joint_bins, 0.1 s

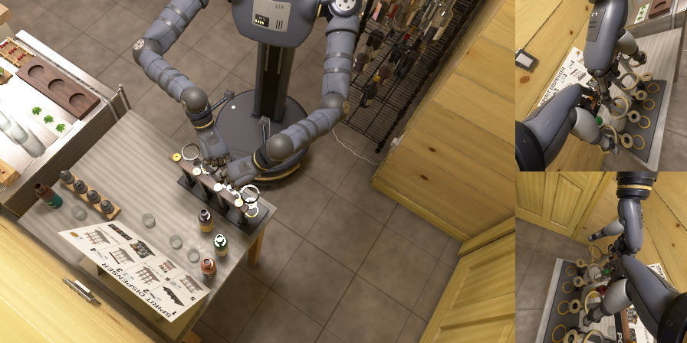R joints 73 23 -61 85 66 -73 8, 616 -24 287, 1 0 -100, 69 73 0, 72, tips 15 -12 123, 16 106 124, 6 43 74, -10 40 66, -21 39 60. L joints 68 11 -36 63 62 -85 -29, 667 53 288, 0 -1 -100, -47 88 0, 69, tips 15 12 123, 17 -101 125, 6 -44 74, -10 -40 66, -21 -39 60. Torso joints 740. Base. Camera 1161 193 1463, -41 -7 -91, -26 96 4

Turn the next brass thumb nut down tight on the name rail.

126 134 130 132 130 127 126 191 128 128 128 128 128 128 128 128 128 128 128 128 128 128 128 127 133 130 129 130 126 124 192 128 128 128 128 129 129 128 128 128 128 128 128 128 128 128 128 128 128 128
